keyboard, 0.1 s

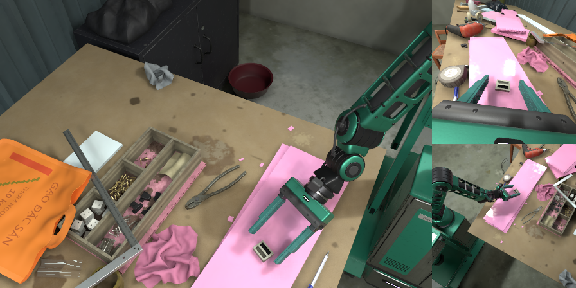R 89 908 415, -68 56 -47, -57 0 82, 87. Camera 1765, -3 78 63, 100 4 0

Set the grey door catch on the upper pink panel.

> d9 r17 w7
